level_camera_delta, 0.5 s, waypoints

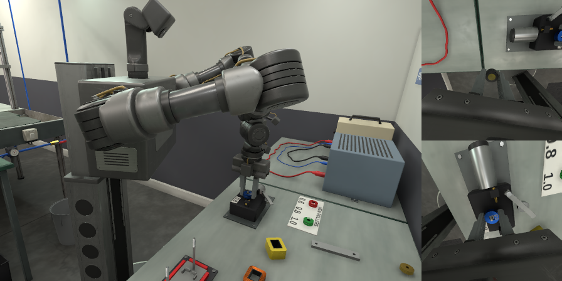R 139 396 696, 0 100 0, 87 0 -50, 28. L 174 316 893, 0 100 0, -72 0 -70, 26. Base. Camera 466, 1 30 95, 100 -4 0

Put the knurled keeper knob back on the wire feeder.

R500504500500500500516 L499499499500500500476 B501500500
